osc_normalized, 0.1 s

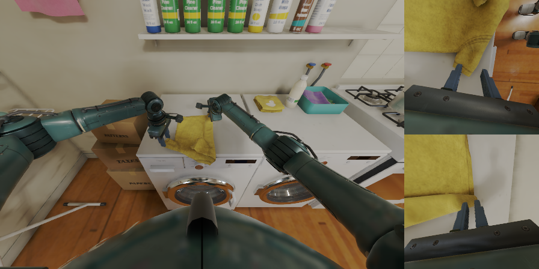R 729 -44 906, 65 19 -74, 72 17 68, 14. L 532 169 901, 8 -1 -100, -97 21 -9, 40. Base. Head 0 45. Camera 111 0 1358, 71 0 -71, 0 -100 0

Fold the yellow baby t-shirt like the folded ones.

[0.000, -0.001, -0.002, 0.000, 0.000, 0.000, 0.75, 0.000, 0.000, 0.000, 0.000, 0.000, 0.000, 0.26, 0.000, 0.000, 0.000, 0.000, 0.000]
